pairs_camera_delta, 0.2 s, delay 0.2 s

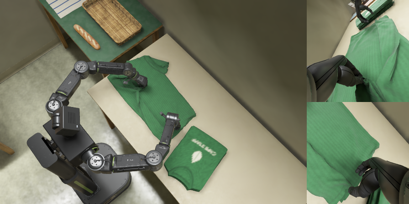R 109 171 2055, -35 65 68, 68 -33 65, 40, tips 13 13 104, 18 66 105, 4 66 105, -11 66 102, -23 67 92. L -73 -103 2194, 4 40 92, -94 -29 16, 0, tips 11 -33 105, 14 -43 105, 2 -39 106, -10 -38 103, -23 -40 92. Base. Camera 2030, -4 -40 -92

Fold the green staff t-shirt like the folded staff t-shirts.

R: position x=+0 y=+0 z=+0 grip=+1 thumb thumb_x=+0 thumb_y=+0 thumb_z=+0 index index_x=+0 index_y=+0 index_z=+0 middle middle_x=+0 middle_y=+0 middle_z=+0 ring ring_x=+0 ring_y=+0 ring_z=+0 little little_x=+0 little_y=+0 little_z=+0 | L: position x=+10 y=-1 z=+2 rotation rx=+0.2 ry=-1.4 rz=-3.6 grip=+1 thumb thumb_x=+4 thumb_y=-22 thumb_z=-9 index index_x=+2 index_y=+12 index_z=-5 middle middle_x=+2 middle_y=+7 middle_z=-4 ring ring_x=+0 ring_y=+0 ring_z=+0 little little_x=+0 little_y=-1 little_z=+0 | base forward=+0 left=+0 turn_left=+0.0
